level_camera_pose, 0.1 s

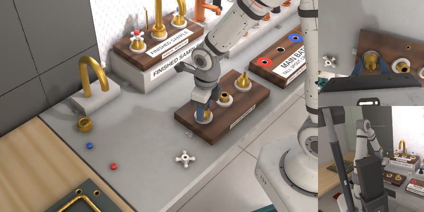R 115 841 794, 0 100 0, 46 0 89, 42. Base. Camera 894, -2 71 70, 100 3 0
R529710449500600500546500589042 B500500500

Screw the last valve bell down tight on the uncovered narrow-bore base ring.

R529710449500600500546500589052
